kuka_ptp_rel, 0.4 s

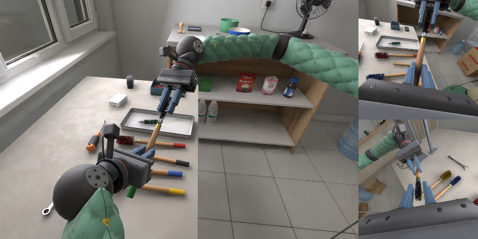R joints 94 56 -87 105 -53 48 152, 799 -149 268, 16 82 -55, 93 -31 -19, 24. L joints 73 34 -68 91 -52 60 -57, 820 -35 201, -17 -90 -41, -98 19 0, 17. Torso joints 504. Camera 680 308 577, 14 -79 -59, -98 -20 4

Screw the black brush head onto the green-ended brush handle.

R: PTP_REL {A1 -5.67, A2 -0.43, A3 7.54, A4 0.04, A5 -4.51, A6 2.96, A7 -39.15}
L: GRIP(0.2)
